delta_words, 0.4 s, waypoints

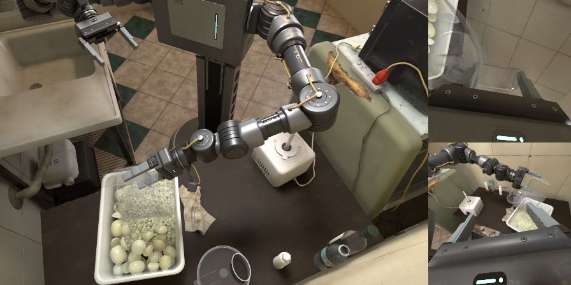R -270 544 658, 67 39 -63, -65 -11 -76, 110. L -193 676 306, -89 25 -39, -19 -97 -18, 80. Camera 1056, 2 84 54, 100 -3 0

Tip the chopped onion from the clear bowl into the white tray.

R right 1 away 1 L right 15 down 5 away 15 tipaway 1 cw 1 tipright 17 close 10
